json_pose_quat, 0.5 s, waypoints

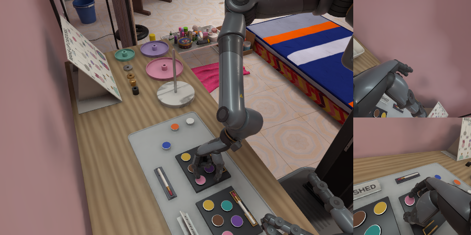R 585 -121 829, 22 38 -90, 62 -77 -17, 25, tips 17 18 123, 26 75 125, 6 44 72, -13 41 65. L 583 138 1108, 18 -98 7, -97 -17 16, 96, tips 17 13 122, 29 -106 124, 6 -107 125, -18 -107 121. Camera 850 243 1544, -29 -64 -71, -89 46 -4
{"right": {"position": [0.585, -0.121, 0.829], "rotation": [0.150, -0.924, -0.306, -0.170], "gripper": 0.025, "thumb": [0.017, 0.018, 0.123], "index": [0.026, 0.075, 0.125], "middle": [0.006, 0.044, 0.072], "ring": [-0.013, 0.041, 0.065]}, "left": {"position": [0.583, 0.138, 1.108], "rotation": [0.510, 0.559, -0.394, 0.522], "gripper": 0.096, "thumb": [0.017, 0.013, 0.122], "index": [0.029, -0.106, 0.124], "middle": [0.006, -0.107, 0.125], "ring": [-0.018, -0.107, 0.121]}}

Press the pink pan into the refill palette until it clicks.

{"right": {"position": [0.579, -0.116, 0.798], "rotation": [0.154, -0.924, -0.305, -0.169], "middle": [0.006, 0.044, 0.075], "ring": [-0.013, 0.041, 0.066]}, "left": {"position": [0.584, 0.137, 1.108]}}
